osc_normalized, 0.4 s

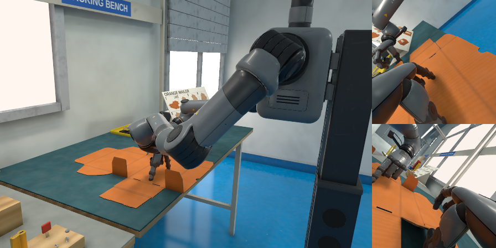R 626 -199 873, 25 52 -81, 35 73 58, 26, tips 18 18 107, 27 76 109, 6 44 75, -13 40 67. L 500 12 835, 0 -1 -100, 1 100 -1, 69, tips 17 12 122, 29 -103 124, 6 -44 75, -13 -40 67. Base. Camera -16 931 1299, 39 -89 -24, -91 -41 4

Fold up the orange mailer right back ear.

[0.007, 0.187, 0.156, -0.057, 0.036, 0.007, 0.45, 0.001, -0.008, 0.003, 0.000, 0.000, 0.000, 0.000, 0.000, 0.000, 0.000, 0.000, 0.000, 0.000, 0.000, 0.000, 0.000, 0.000, 0.000, -0.08, 0.001, 0.000, 0.000, -0.001, 0.023, 0.004, 0.000, 0.000, 0.000, 0.000, 0.000, 0.000, 0.000, 0.000, 0.000]
